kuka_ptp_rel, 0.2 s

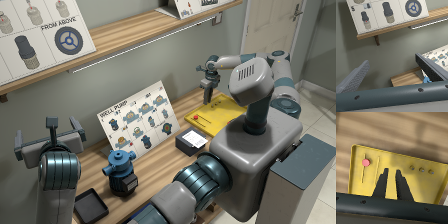R joints 90 62 -105 86 -89 72 21, 633 -492 889, 7 2 -100, 5 -100 -2, 20. L joints 14 75 61 129 -82 89 19, 411 479 1396, 92 -26 -28, -28 -96 -3, 128. Torso joints 722. Base. Camera -288 668 1939, 58 -54 -61, -68 -73 -1

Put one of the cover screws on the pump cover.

R: PTP_REL {A1 -1.77, A2 -1.35, A3 0.08, A4 -8.25, A5 2.15, A6 0.84, A7 -6.61}
